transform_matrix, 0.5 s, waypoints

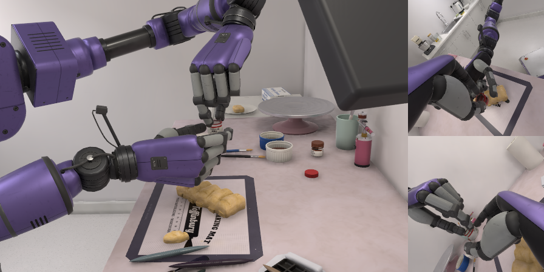R 622 581 179, -26 97 0, 97 26 0, 35, tips 27 39 218, 26 126 219, 11 76 130, -17 70 116, -37 68 105. L 621 593 220, 0 0 -100, -26 97 0, 13, tips 27 -55 217, 27 -109 219, 11 -79 110, -18 -75 98, -39 -73 89. Camera 1373 -77 506, -73 61 -32, 65 75 -6
right matrix: 0.000 0.967 -0.257 0.622 0.000 0.257 0.967 0.581 1.000 0.001 0.000 0.179; gripper: 0.035; thumb: 0.027 0.039 0.218; index: 0.026 0.126 0.219; middle: 0.011 0.076 0.130; ring: -0.017 0.070 0.116; little: -0.037 0.068 0.105
left matrix: -0.965 -0.261 0.001 0.621 -0.261 0.965 -0.002 0.593 0.000 -0.002 -1.000 0.220; gripper: 0.013; thumb: 0.027 -0.055 0.217; index: 0.027 -0.109 0.219; middle: 0.011 -0.079 0.110; ring: -0.018 -0.075 0.098; little: -0.039 -0.073 0.089

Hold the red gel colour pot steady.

right matrix: 0.000 0.967 -0.257 0.624 -0.001 0.257 0.967 0.580 1.000 0.001 0.001 0.178; gripper: 0.002; thumb: 0.026 0.058 0.216; index: 0.027 0.109 0.218; middle: 0.011 0.076 0.129; ring: -0.017 0.070 0.115; little: -0.036 0.068 0.104
left matrix: -0.965 -0.260 0.001 0.621 -0.260 0.965 -0.002 0.593 0.000 -0.002 -1.000 0.220; gripper: 0.000; thumb: 0.030 -0.074 0.212; index: 0.029 -0.091 0.214; little: -0.038 -0.073 0.089
